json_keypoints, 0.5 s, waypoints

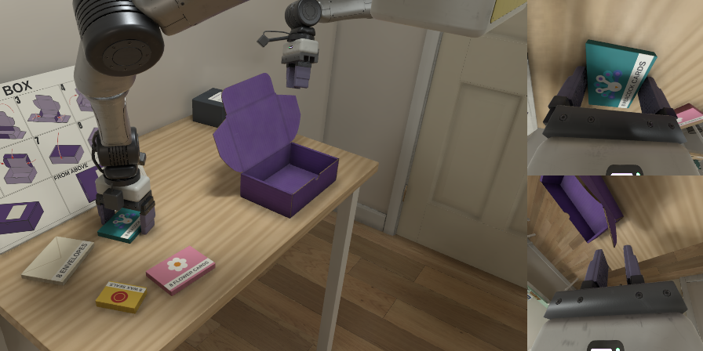R 376 -127 1001, -23 36 -90, 84 -39 -37, 28. L 450 379 813, 0 0 -100, -94 -34 0, 82. Base. Camera -238 873 1408, 50 -71 -51, -80 -60 5
{"right": {"points": [403.7, -170.7, 1109.0, 356.2, -117.8, 1009.5, 396.2, -136.4, 991.8]}, "left": {"points": [450.0, 379.4, 933.4, 401.5, 362.0, 813.5, 498.1, 396.4, 813.3]}, "base": [0.0, 0.0, 0.000]}

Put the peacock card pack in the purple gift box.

{"right": {"points": [403.6, -170.8, 1108.9, 356.1, -117.9, 1009.4, 396.1, -136.6, 991.7]}, "left": {"points": [446.2, 376.5, 955.3, 403.6, 359.9, 835.4, 488.5, 392.7, 835.2]}, "base": [0.3, 0.0, 0.000]}
